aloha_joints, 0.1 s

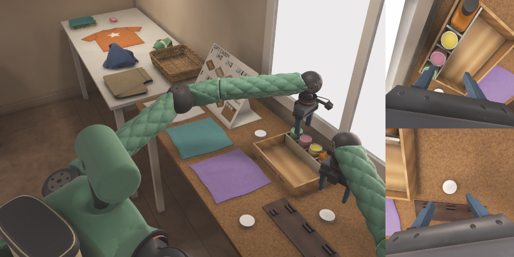R joints 118 69 -106 112 103 -95 48, 676 -430 126, 0 0 -100, -9 -100 0, 76. L joints 103 0 -90 56 100 -97 -40, 913 -194 163, 1 0 -100, -99 11 -1, 68. Torso joints 488. Base. Camera -282 -662 1057, 60 54 -59, 65 -76 -4
[1.802, -0.003, -1.574, 0.972, 1.753, -1.684, -0.699, 0.62, 2.064, 1.203, -1.857, 1.962, 1.789, -1.663, 0.834, 0.69, 0.488, 0.000, 0.000, 0.000]

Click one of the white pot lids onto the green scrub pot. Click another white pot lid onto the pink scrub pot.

[1.792, 0.076, -1.568, 1.035, 1.740, -1.689, -0.592, 0.65, 2.048, 1.206, -1.853, 1.964, 1.781, -1.655, 0.739, 0.69, 0.488, 0.000, 0.000, 0.000]
